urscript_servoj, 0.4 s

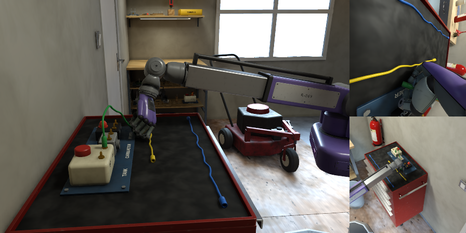R joints -26 101 263 27 -81 -132, 748 425 11, 63 23 -74, -70 58 -41, 6, tips 18 30 104, 18 66 105, 6 36 86, -8 32 78, -18 32 70. Torso joints 536. Camera 334 1229 363, 30 -90 -31, -95 -32 -1
servoj([-0.4598, 1.7579, 0.263, 0.4665, -1.4209, -2.3025])
rq_move(239)
set_thumb([0.018, 0.030, 0.104])
set_index([0.018, 0.066, 0.105])
set_middle([0.006, 0.036, 0.086])
set_ring([-0.008, 0.032, 0.078])
set_little([-0.018, 0.032, 0.070])
set_torso([0.536])

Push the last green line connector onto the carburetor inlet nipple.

servoj([-0.4594, 1.7559, 0.264, 0.4673, -1.4178, -2.3033])
rq_move(254)
set_thumb([0.018, 0.034, 0.104])
set_index([0.019, 0.058, 0.104])
set_ring([-0.009, 0.032, 0.077])
